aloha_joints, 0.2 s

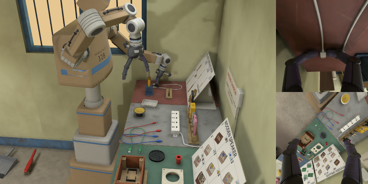R joints 145 31 -116 107 -84 44 107, 343 -259 1251, 0 0 -100, 64 77 0, 126, tips 0 -74 146, 0 74 147. L joints 31 20 18 41 7 -95 63, 334 503 799, -32 -4 -94, 11 -99 1, 21, tips 0 19 129, 0 -18 130. Torso joints 614. Base. Camera 616 -1540 1854, -18 86 -48, 98 20 -1
[0.548, 0.344, 0.311, 0.722, 0.121, -1.661, 1.097, 0.16, 0.000, 0.019, 0.129, 0.000, -0.018, 0.130, 2.524, 0.546, -2.016, 1.863, -1.460, 0.777, 1.875, 1.00, 0.000, -0.074, 0.146, 0.000, 0.074, 0.147, 0.614, 0.000, 0.000, 0.000]

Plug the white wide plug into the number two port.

[0.548, 0.343, 0.308, 0.718, 0.121, -1.655, 1.099, 0.17, 0.000, 0.017, 0.130, 0.000, -0.016, 0.131, 2.524, 0.545, -2.016, 1.863, -1.460, 0.777, 1.875, 1.00, 0.000, -0.074, 0.146, 0.000, 0.074, 0.147, 0.614, 0.000, 0.000, 0.000]
